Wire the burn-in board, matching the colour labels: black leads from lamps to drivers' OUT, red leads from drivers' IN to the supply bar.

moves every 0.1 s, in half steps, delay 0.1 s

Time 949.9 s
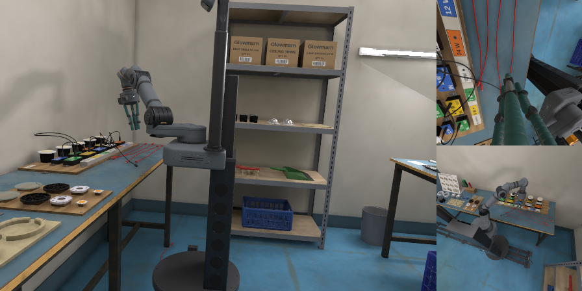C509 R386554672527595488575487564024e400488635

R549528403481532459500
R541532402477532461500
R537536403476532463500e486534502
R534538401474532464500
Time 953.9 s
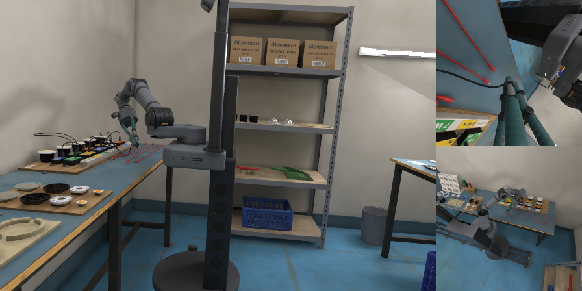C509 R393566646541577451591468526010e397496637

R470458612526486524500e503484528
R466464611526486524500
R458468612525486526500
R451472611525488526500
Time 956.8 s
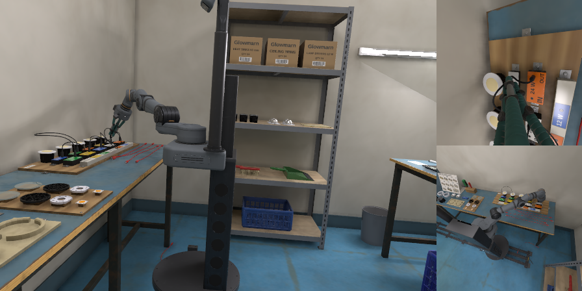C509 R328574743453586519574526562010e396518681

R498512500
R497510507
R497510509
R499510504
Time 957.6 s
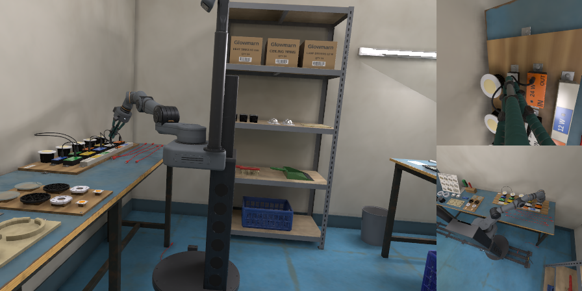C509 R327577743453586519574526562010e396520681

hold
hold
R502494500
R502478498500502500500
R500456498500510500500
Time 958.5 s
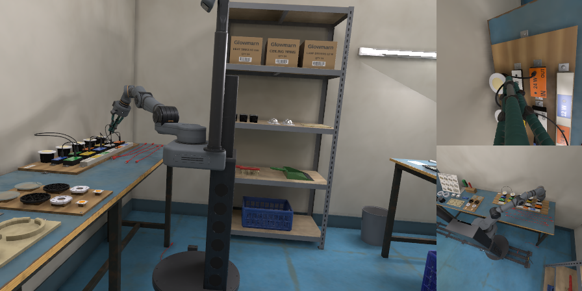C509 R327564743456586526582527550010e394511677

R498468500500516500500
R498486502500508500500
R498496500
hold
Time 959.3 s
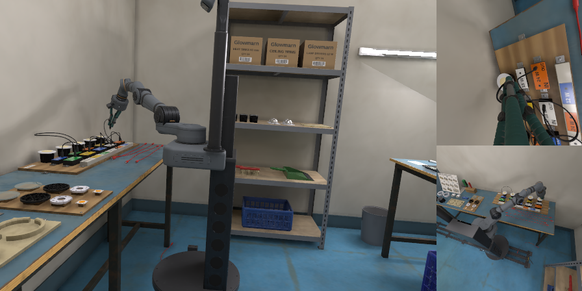C509 R326560743460586531587526541010e393511678

R496556513
R498552502e492538489
R503542493
R508526485
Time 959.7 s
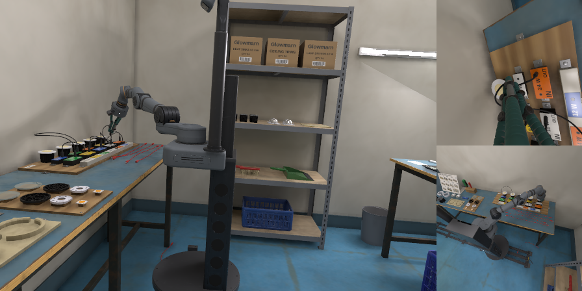C509 R326571745459586531587527541010e392519676

R510512484
R506504489
hold
hold
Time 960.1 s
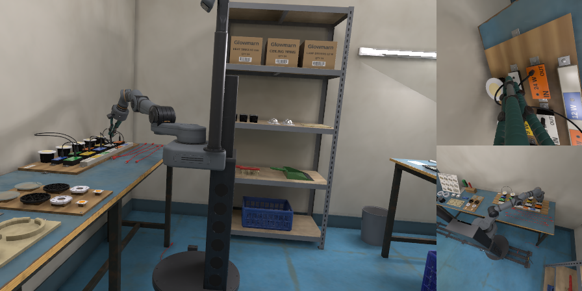C509 R327573742459586531587527541010e391519673

hold
R501504496
R503508491
R501508496
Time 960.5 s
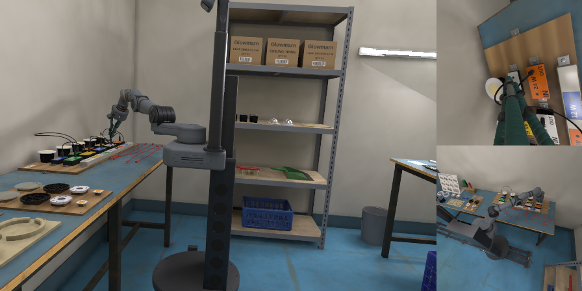C509 R327574742459586531587527541010e391520671

R499508504
R497512509
R497512509
R498510502502500500500
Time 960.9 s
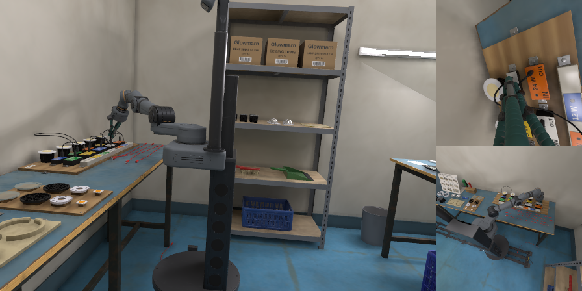C509 R327576743459586531587526541010e391521673

R500510498
hold
hold
hold
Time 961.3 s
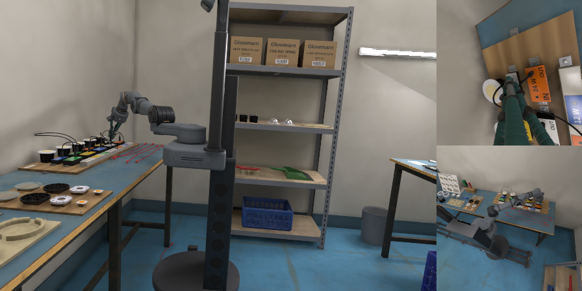C509 R327577743459586532587526541010e391522672

R502520500e500500500
R502534500e501500496
R500534500
hold
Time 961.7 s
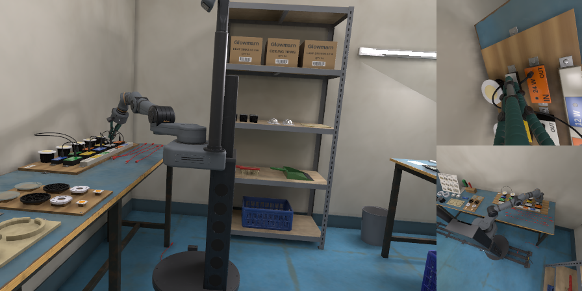C509 R327578743458584533587527542010e391521671

R500514500
R500502500
R500498500
hold
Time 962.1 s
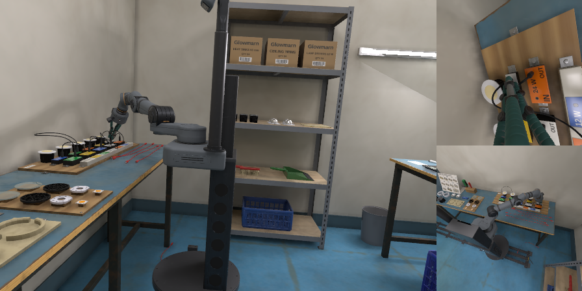C509 R327578743460586532587526541010e391520672

hold
R500498500500500500514
hold
hold
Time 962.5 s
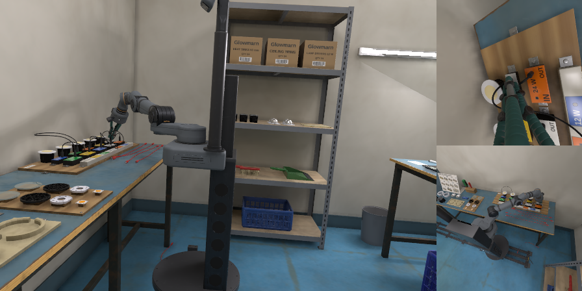C509 R327578743460586531587526541014e391520672

hold
hold
hold
R507490493
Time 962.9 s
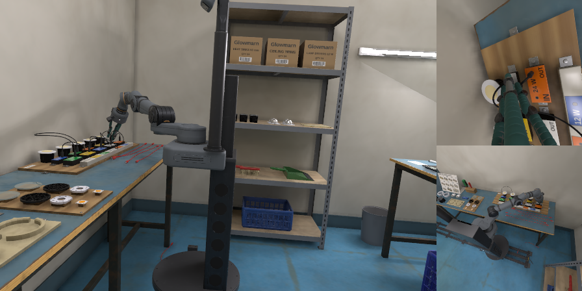C509 R327578743460586531587526541024e391520672

R517472481497496496500
R532448462495488493500
R548428447492482489500
R558418434491476485500
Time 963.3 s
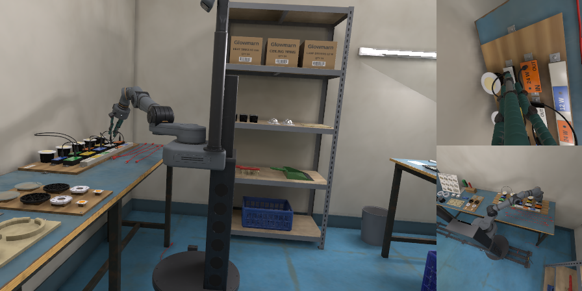C509 R333568735461588526585524547024e394509667

R563420425489470480500
R562426419488464476500
R561432417488462474500
R559436415490460473500
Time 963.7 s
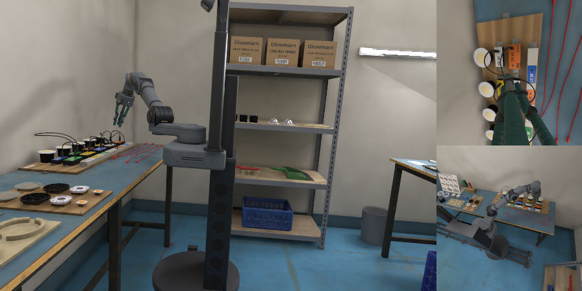C509 R346551719471595511574515566024e399492662

R555444414492456473500
R549458417493454473500
R540472422495454472500
R532484426498454474500
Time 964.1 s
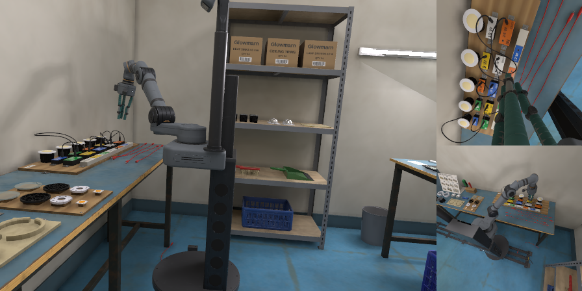C509 R357541701487599501550505587024e401480655

R527490429500452478500
R525494429502452477500
R523496429504452477500
R521498430507452479500e497478430
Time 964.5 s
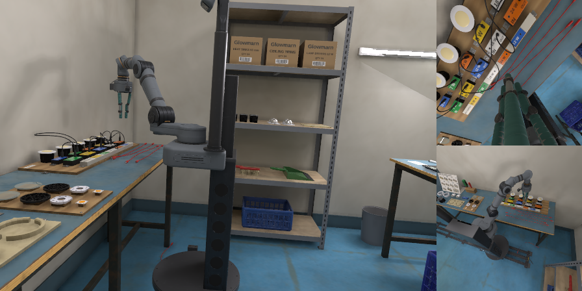C509 R362539686503600502516498599024e401474643

R521498430509452480500
R521496430509454482500
R521496432511452482500
R521496432514454484500
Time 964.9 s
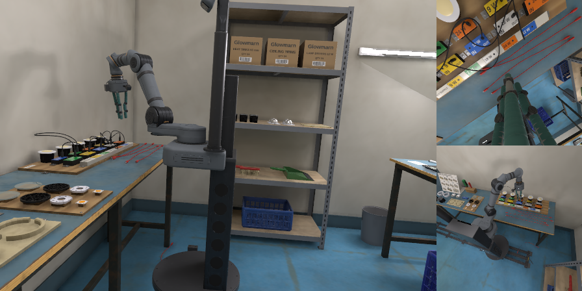C509 R367538670513598513479490597024e403468625

R521496428514454486500
R521496428516454485500
R521496430516454487500
R519496430516454489500
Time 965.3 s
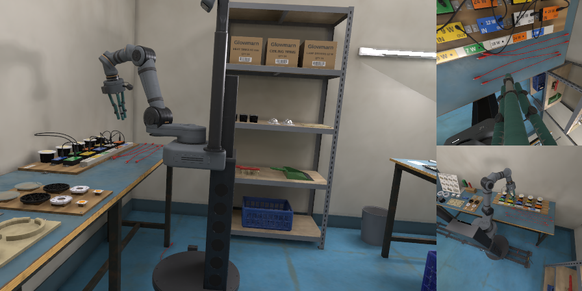C509 R371537655515594530445483582024e412462606

R521496430517454491500
R520496434517458493500
R515496445513466496500
R511498458510474496500
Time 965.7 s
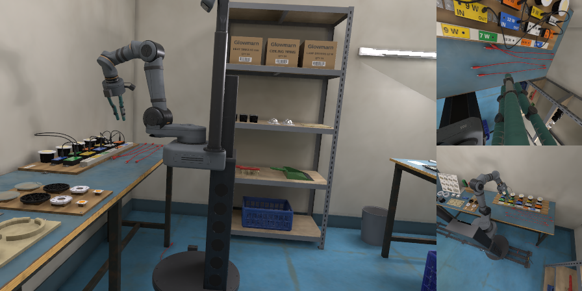C509 R375536640507588546422476557024e426459591

R510500472508480499500
R505500483504488499500
hold
hold
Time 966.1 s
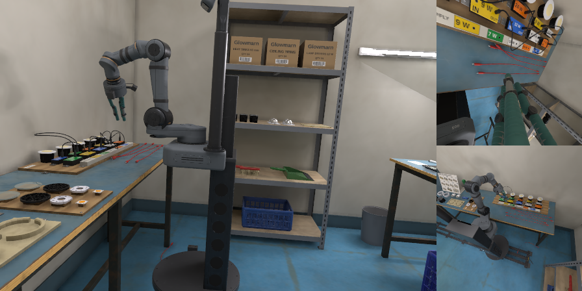C509 R377536636503586550416475548024e431459588

hold
hold
B500500499
R500500500 B500500494
B500501487
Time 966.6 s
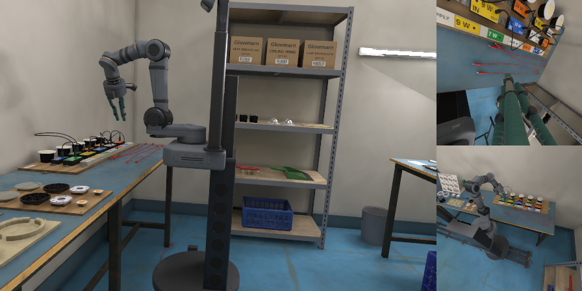C509 R377536636503587550416475549024e430459588

B500502480
B500502473
B500502467
B500503461
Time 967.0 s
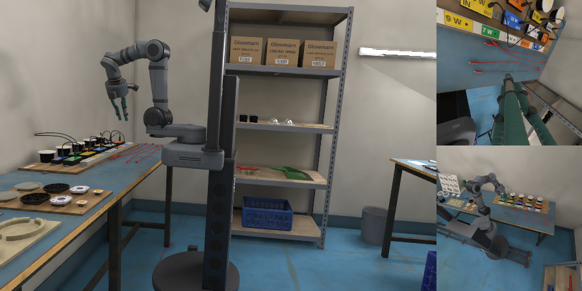C509 R379536643507587549420475554024e429459592

B500504456
B500504450
B499504444
B499505440
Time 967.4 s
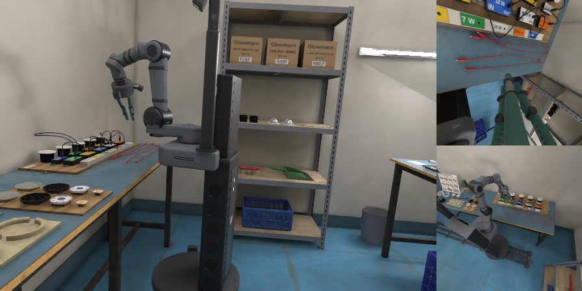C509 R386536656514587548429475565024e429459598

B499506435
B498506431
B498506427
B497506425
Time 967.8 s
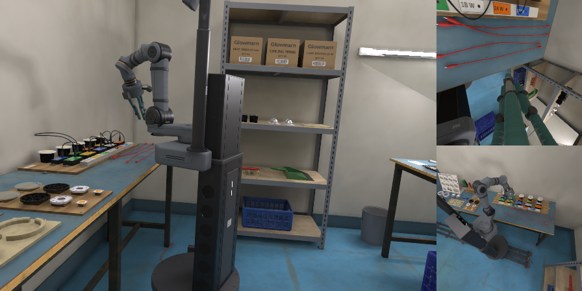C509 R398536670522587545441475577024e429459605

B496507421
B497507420
B496507418
B495506417
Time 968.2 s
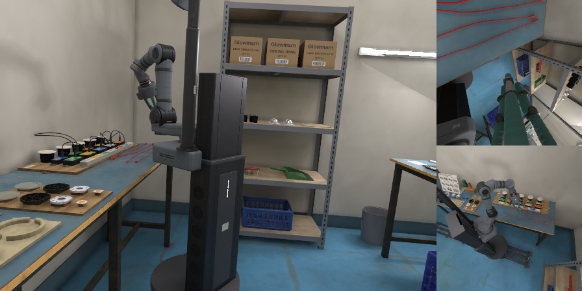C509 R420536687533587537464475590024e434459617

B494506417
B494506418
B494506417
B494505419
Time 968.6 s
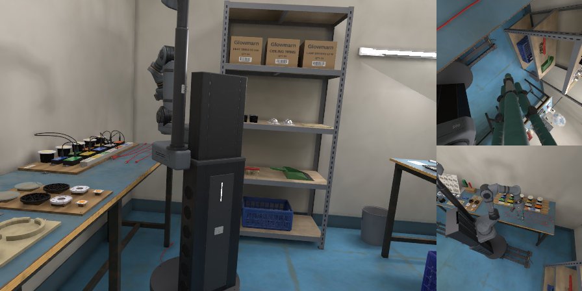C509 R447536697541587527488475596024e442459625

B494505422
B494504423
B494503426
B494503429
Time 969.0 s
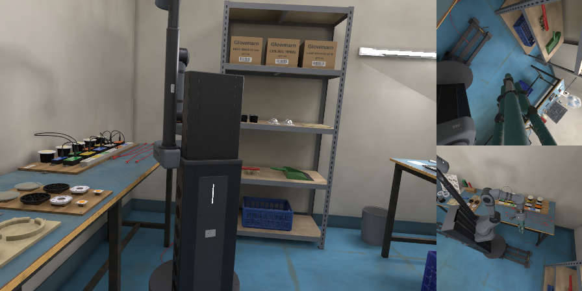C509 R473536699547587517512475596024e451459631

B494502433
B495501438
B496501443
B496501447
